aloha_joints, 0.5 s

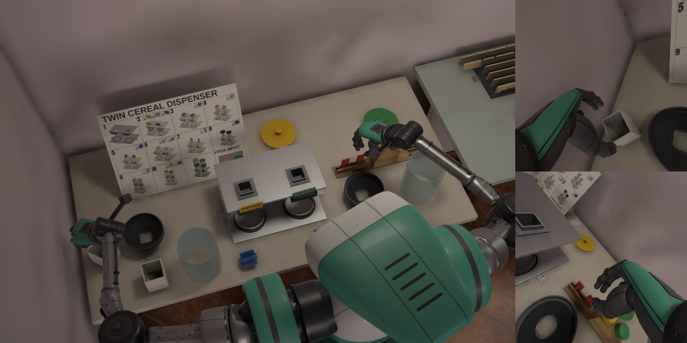R joints 40 56 -42 101 58 -55 12, 542 -238 914, 3 6 -100, 93 38 5, 15, tips 15 32 124, 24 61 125, 7 62 125, -10 40 66, -21 39 59. L joints 51 81 -64 85 49 -55 69, 487 583 892, -1 1 -100, -66 -75 0, 75, tips 14 -2 124, 23 -91 126, 6 -91 125, -10 -40 66, -21 -39 59. Torso joints 301. Base. Camera -319 304 2464, 49 -12 -86, -27 -96 -2
[0.892, 1.408, -1.109, 1.489, 0.850, -0.964, 1.196, 0.78, 0.014, -0.002, 0.124, 0.023, -0.091, 0.126, 0.006, -0.091, 0.125, -0.010, -0.040, 0.066, -0.021, -0.039, 0.059, 0.696, 0.983, -0.729, 1.769, 1.017, -0.956, 0.210, 0.15, 0.015, 0.032, 0.124, 0.024, 0.061, 0.125, 0.007, 0.062, 0.125, -0.010, 0.040, 0.066, -0.021, 0.039, 0.059, 0.301, 0.000, 0.000, 0.000]

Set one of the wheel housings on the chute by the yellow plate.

[0.877, 1.385, -1.121, 1.464, 0.823, -0.947, 1.229, 0.77, 0.015, -0.002, 0.124, 0.023, -0.092, 0.126, 0.006, -0.091, 0.125, -0.010, -0.040, 0.066, -0.021, -0.039, 0.059, 0.696, 0.982, -0.729, 1.768, 1.017, -0.956, 0.209, 0.15, 0.015, 0.032, 0.124, 0.024, 0.061, 0.125, 0.007, 0.062, 0.125, -0.010, 0.040, 0.066, -0.021, 0.039, 0.059, 0.301, 0.000, 0.000, 0.000]
